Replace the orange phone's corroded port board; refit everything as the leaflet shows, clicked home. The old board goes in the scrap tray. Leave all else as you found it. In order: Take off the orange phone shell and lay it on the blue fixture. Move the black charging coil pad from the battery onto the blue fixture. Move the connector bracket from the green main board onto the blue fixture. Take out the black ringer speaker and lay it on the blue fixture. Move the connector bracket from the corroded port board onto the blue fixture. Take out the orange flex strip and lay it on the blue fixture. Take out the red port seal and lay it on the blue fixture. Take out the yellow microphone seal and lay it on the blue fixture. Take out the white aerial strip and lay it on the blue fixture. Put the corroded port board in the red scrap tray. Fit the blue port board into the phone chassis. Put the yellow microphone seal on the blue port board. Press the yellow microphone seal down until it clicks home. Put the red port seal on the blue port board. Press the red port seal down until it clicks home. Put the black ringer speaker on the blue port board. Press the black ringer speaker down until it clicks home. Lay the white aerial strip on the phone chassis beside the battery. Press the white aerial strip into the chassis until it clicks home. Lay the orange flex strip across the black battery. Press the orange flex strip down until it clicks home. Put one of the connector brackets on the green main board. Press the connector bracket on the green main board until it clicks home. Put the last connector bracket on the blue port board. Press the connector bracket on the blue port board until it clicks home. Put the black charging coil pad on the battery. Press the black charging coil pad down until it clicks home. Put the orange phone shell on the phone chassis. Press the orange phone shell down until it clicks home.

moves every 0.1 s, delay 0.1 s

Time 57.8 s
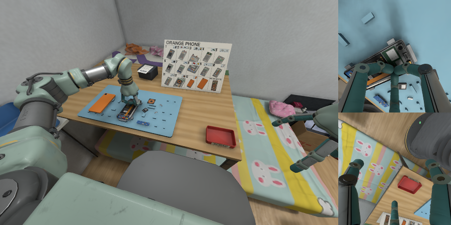C549 R594575285500600500403500525142t500418647i571541647m429541647e642535237 L449616371500600500524500597004t500507632i510495632m490494632e398558322

L552494499
L567496499
L578497499e560508528
L584500499e568507528
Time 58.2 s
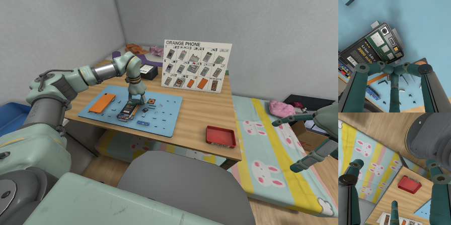C549 R595575285500600500403500525142t500418647i571541647m429541647e642535237 L463615371500600500524500597004t500507632i510495632m490494632e409559329

L586502499e573509525
L579505498
L569506498
L552508498
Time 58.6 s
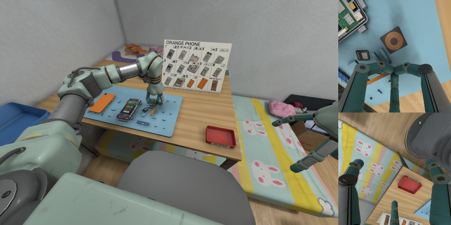C549 R595575285500600500403500525142t500418647i571541647m429541647e642534237 L490616371499600500524501597004t500507632i510495632m490494632e429561336

L536510499
L520510499t500498499i499502499m501502499
L509509499
L503507499
